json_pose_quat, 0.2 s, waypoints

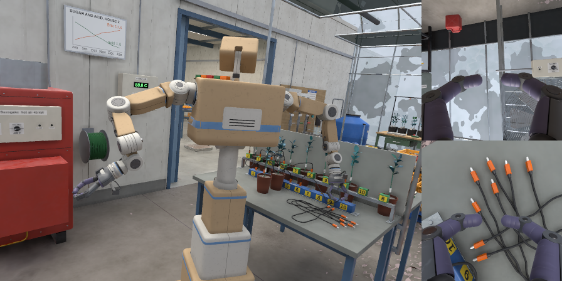R -152 -609 89, -45 5 -89, 12 99 0, 25, tips 0 -21 130, 0 20 131. L -276 680 212, -18 84 -51, -98 -21 0, 25, tips 0 21 130, 0 -20 131. Base. Camera -1285 517 625, 94 -30 -18, -29 -95 9
{"right": {"position": [-0.152, -0.609, 0.089], "rotation": [0.234, -0.060, -0.970, -0.014], "gripper": 0.025, "thumb": [0.000, -0.021, 0.130], "index": [0.000, 0.020, 0.131]}, "left": {"position": [-0.276, 0.680, 0.212], "rotation": [0.311, -0.675, 0.545, 0.388], "gripper": 0.025, "thumb": [0.000, 0.021, 0.130], "index": [0.000, -0.020, 0.131]}, "base": [0.000, 0.000, 0.000]}

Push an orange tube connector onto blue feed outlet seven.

{"right": {"position": [-0.164, -0.594, 0.078], "rotation": [0.348, 0.013, -0.937, 0.004], "index": [0.000, 0.020, 0.130]}, "left": {"position": [-0.277, 0.680, 0.212], "rotation": [0.312, -0.674, 0.545, 0.388], "thumb": [0.000, 0.021, 0.131], "index": [0.000, -0.021, 0.131]}}
